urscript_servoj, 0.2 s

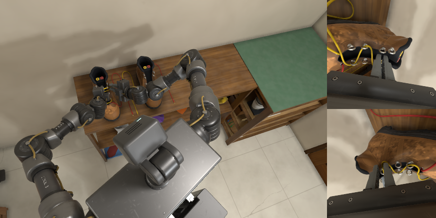R joints 67 46 -115 114 27 -53 13, 591 -205 147, 85 22 -47, -52 35 -78, 12. L joints 71 2 -101 83 -18 -45 16, 607 -152 154, 65 -50 -57, 51 -27 82, 4. Torso joints 839. Base. Camera 22 92 1196, 24 -36 -90, -69 -72 10
servoj([1.1625, 0.7984, -2.0018, 1.9863, 0.4695, -0.9292, 0.2338]) # right
rq_move(226) # right
servoj([1.2375, 0.0271, -1.7625, 1.4489, -0.3187, -0.7898, 0.2749]) # left
rq_move(245) # left
set_torso([0.839])
set_base([0.000, 0.000, 0.0000])

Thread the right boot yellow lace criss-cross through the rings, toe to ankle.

servoj([1.1609, 0.8049, -2.0029, 1.9894, 0.4728, -0.9274, 0.2292]) # right
servoj([1.2128, 0.0198, -1.7168, 1.4815, -0.3864, -0.9332, 0.3408]) # left
rq_move(254) # left
set_base([0.000, 0.000, 0.0001])
